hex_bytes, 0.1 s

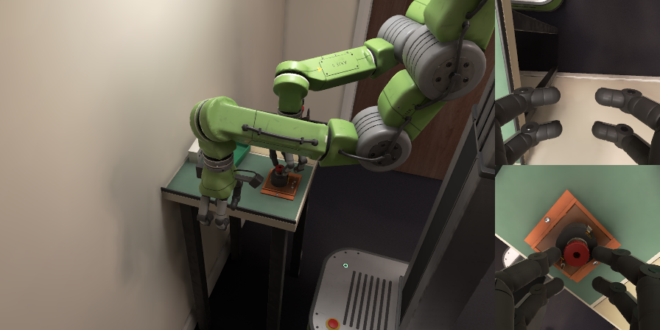R 101 699 837, 0 100 0, -44 0 90, 31, tips 19 -24 147, 18 23 146, -18 23 146, -18 -23 146. L -59 661 618, 0 100 0, -31 0 -95, 31, tips 18 23 131, 18 -23 131, -18 -22 130, -18 23 130. Base. Camera 761, 0 64 77, 100 0 0

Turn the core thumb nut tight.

80A8338077FC817533C0B800800800800800800800800800800800800800800800800800800C25800800800800800800800800800800800800800800800
